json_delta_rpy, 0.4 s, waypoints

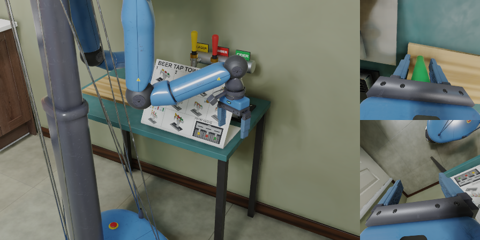R 290 -401 241, 1 -1 -100, 0 100 -1, 94. L 414 283 38, 0 0 -100, -35 94 0, 50. Base. Camera -616 -1202 969, 55 66 -50, 76 -64 -1

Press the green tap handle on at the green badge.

{"right": {"position": {"x": -0.3, "y": -0.1, "z": -0.1}, "rotation": {"roll": 0.3, "pitch": -0.2, "yaw": -0.1}}, "left": {"position": {"x": -0.2, "y": -0.1, "z": 0.5}, "rotation": {"roll": 0.1, "pitch": -0.3, "yaw": 0.0}, "grip": 0.00}, "base": {"forward": -0.1, "left": -0.2, "turn_left": 0.0}}
